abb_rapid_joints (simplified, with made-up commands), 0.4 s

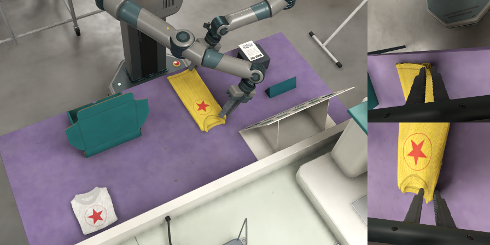R joints 85 -22 -89 23 -116 108 -138, 718 39 30, 0 -50 -86, 0 86 -50, 23. L joints 91 41 -103 137 -102 51 -82, 414 37 30, 0 -50 -86, 0 86 -50, 14. Torso joints 597. Base. Camera 1621 -663 1669, -48 26 -84, 45 89 2
T_ROB_R: MoveAbsJ [85.0,-21.9,-89.0,23.4,-116.4,107.8,-137.5], v10, fine, tool0;
T_ROB_R: g_MoveTo 23.0;
T_ROB_L: MoveAbsJ [91.1,41.4,-102.6,137.0,-102.3,51.4,-82.1], v10, fine, tool0;
T_ROB_L: g_MoveTo 13.8;
Set_torso [596.7];
Set_base [0.0,0.0,0.0];

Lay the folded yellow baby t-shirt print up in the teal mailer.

T_ROB_R: MoveAbsJ [86.3,-19.5,-86.0,28.5,-114.1,107.9,-134.7], v60, fine, tool0;
T_ROB_L: MoveAbsJ [95.4,39.1,-102.4,137.0,-97.9,56.7,-80.6], v50, fine, tool0;
T_ROB_L: g_MoveTo 22.9;
Set_base [0.1,0.0,0.0];
